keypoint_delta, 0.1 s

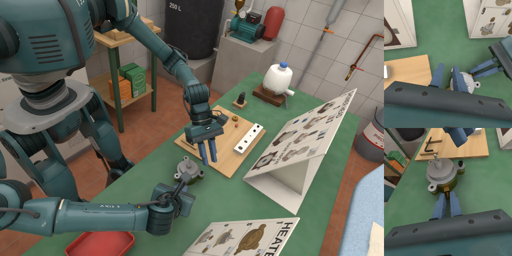R 43 634 398, 27 60 75, 94 0 -34, 11. L 123 563 463, 29 81 -51, -87 0 -50, 22. Base. Camera 652, 8 68 73, 99 -12 0

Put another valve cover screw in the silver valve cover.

R500500500511500497490500504 L539499548502491490502491489 B500500500
